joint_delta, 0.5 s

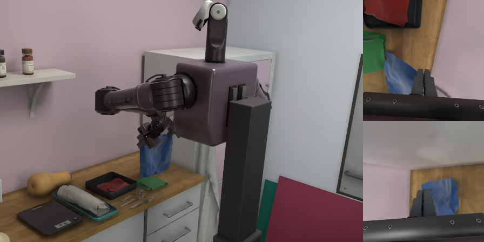R joints 9 64 -37 121 -17 -69 -15, 505 -314 1086, 67 -31 -68, -73 -12 -67, 2. L joints 75 3 -103 88 -55 -58 72, 517 -113 1071, 71 -13 -70, 71 5 71, 2. Torso joints 940. Base. Camera -739 1156 1708, 60 -75 -27, -77 -64 6

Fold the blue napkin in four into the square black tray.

R475523488516513501512501 L481492498508474488528501 B500500500
